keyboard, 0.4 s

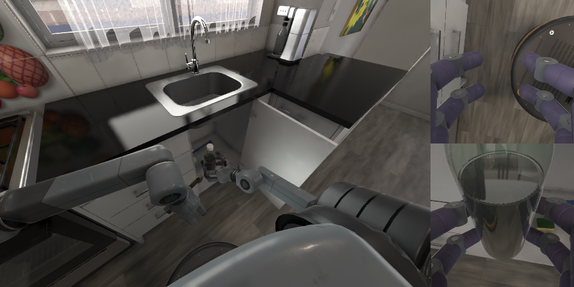R -30 661 459, -66 45 60, 67 0 74, 51, tips 22 -35 175, 22 35 175, -22 37 175, -22 -36 175. L -98 568 204, 5 99 16, 73 7 -68, 44, tips 22 32 176, 22 -32 176, -22 -31 176, -22 32 176. Camera 1295, 0 72 69, 100 0 0

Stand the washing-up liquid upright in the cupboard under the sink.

R> f37 x15 middle -1 1 1 ring -1 0 1 L> f37 x1
